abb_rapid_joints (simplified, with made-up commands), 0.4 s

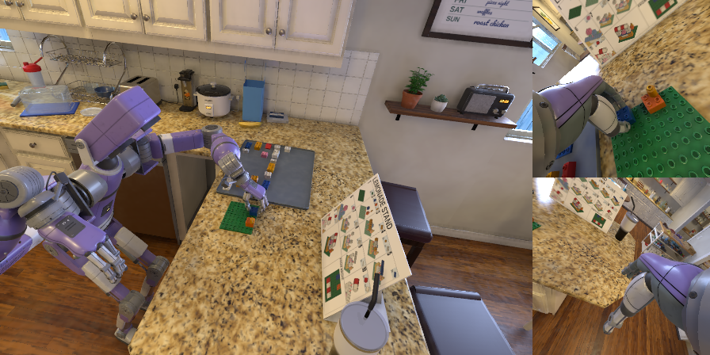R joints 140 80 -52 119 -84 108 -142, 382 -334 246, 0 0 -100, 100 0 0, 96, tips 15 -12 123, 21 106 124, 4 106 125, -13 107 122. L joints 123 49 -84 106 59 -81 66, 592 183 29, 0 0 -100, -99 -13 0, 25, tips 14 -27 124, 24 -67 125, 7 -67 125, -10 -42 56. Torso joints 339. Base. Camera 811 -610 782, -18 79 -58, 96 27 8
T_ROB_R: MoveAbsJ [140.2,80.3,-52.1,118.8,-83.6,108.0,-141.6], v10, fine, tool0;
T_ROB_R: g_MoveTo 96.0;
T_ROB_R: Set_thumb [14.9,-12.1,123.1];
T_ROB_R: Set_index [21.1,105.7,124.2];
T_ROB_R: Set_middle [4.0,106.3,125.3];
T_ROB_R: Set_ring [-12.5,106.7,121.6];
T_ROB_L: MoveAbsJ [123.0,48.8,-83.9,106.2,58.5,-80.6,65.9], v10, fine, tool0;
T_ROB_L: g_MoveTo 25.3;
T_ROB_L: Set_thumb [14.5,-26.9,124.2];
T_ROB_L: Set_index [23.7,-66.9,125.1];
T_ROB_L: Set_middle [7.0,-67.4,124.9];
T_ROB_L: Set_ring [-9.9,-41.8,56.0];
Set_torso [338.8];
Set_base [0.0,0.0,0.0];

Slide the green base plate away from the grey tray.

T_ROB_R: MoveAbsJ [140.2,80.3,-52.0,118.8,-83.6,108.0,-141.6], v10, fine, tool0;
T_ROB_L: MoveAbsJ [123.3,37.5,-84.4,99.9,56.9,-83.0,70.1], v200, fine, tool0;
T_ROB_L: g_MoveTo 10.6;
T_ROB_L: Set_thumb [19.0,-64.3,108.2];
T_ROB_L: Set_index [21.3,-48.8,119.1];
T_ROB_L: Set_middle [5.7,-49.5,116.9];
T_ROB_L: Set_ring [-9.9,-43.7,55.2];
Set_base [0.1,-0.1,0.0];
